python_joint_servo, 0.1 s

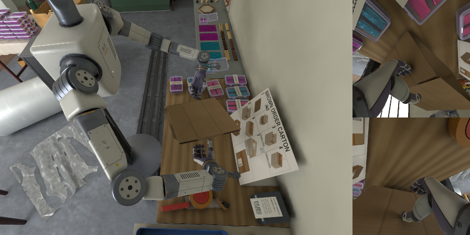R joints 35 55 -54 68 124 -76 95, 499 -278 954, 13 99 -1, -31 3 -95, 71, tips 15 4 124, 21 89 125, 4 90 125, -12 90 121, -27 90 109. L joints 42 24 -50 60 101 -82 106, 540 49 951, -13 -99 -2, 31 -6 95, 69, tips 15 -5 124, 21 -88 125, 4 -89 125, -13 -90 122, -28 -92 108. Torso joints 853. Base. Camera 356 -630 1719, 2 56 -82, 99 -10 -5
right.servo_j([0.604, 0.959, -0.944, 1.190, 2.164, -1.324, 1.662])
right.gripper.move(0.071)
right.move_thumb(0.015, 0.004, 0.124)
right.move_index(0.021, 0.089, 0.125)
right.move_middle(0.004, 0.090, 0.125)
right.move_ring(-0.012, 0.090, 0.121)
right.move_little(-0.027, 0.090, 0.109)
left.servo_j([0.737, 0.423, -0.875, 1.041, 1.759, -1.435, 1.855])
left.gripper.move(0.069)
left.move_thumb(0.015, -0.005, 0.124)
left.move_index(0.021, -0.088, 0.125)
left.move_middle(0.004, -0.089, 0.125)
left.move_ring(-0.013, -0.090, 0.122)
left.move_little(-0.028, -0.092, 0.108)
torso.move(0.853)
base.move(0.000, 0.000, 0.000)

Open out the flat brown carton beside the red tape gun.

right.servo_j([0.612, 0.944, -0.949, 1.132, 2.165, -1.369, 1.649])
right.move_thumb(0.015, 0.004, 0.125)
right.move_index(0.021, 0.090, 0.125)
right.move_little(-0.027, 0.092, 0.108)
left.servo_j([0.745, 0.416, -0.873, 0.982, 1.770, -1.465, 1.831])
left.gripper.move(0.070)
left.move_index(0.022, -0.093, 0.125)
left.move_little(-0.028, -0.092, 0.109)
